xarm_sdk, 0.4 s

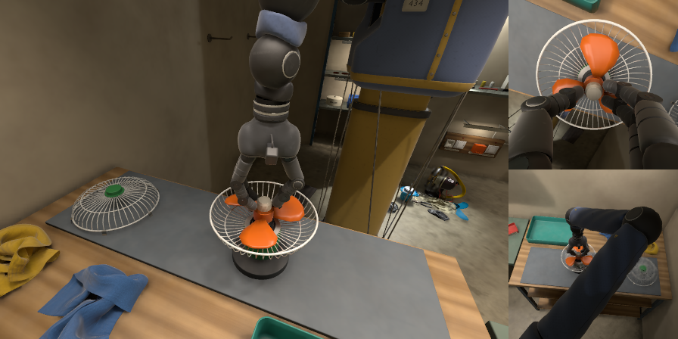R 774 -270 184, -1 0 -100, 35 -94 -1, 31, tips 0 -27 176, 15 26 178, -15 26 178. Base. Camera 1147 -139 490, -79 -34 -51, -41 91 4
arm.set_servo_cartesian([773.8, -269.9, 184.1, -179.5, 0.7, 20.5])
arm.set_gripper_position(171)
arm.move_thumb(0.0, -27.4, 176.1)
arm.move_index(15.2, 25.9, 178.1)
arm.move_middle(-15.2, 25.5, 177.9)
base.move(0.0, 0.0, 0.0)

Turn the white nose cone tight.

arm.set_servo_cartesian([773.0, -270.5, 184.5, -179.4, 0.3, 44.2])
arm.set_gripper_position(120)
arm.move_thumb(0.0, -25.4, 176.2)
arm.move_index(15.2, 18.9, 178.1)
arm.move_middle(-15.2, 19.0, 177.9)
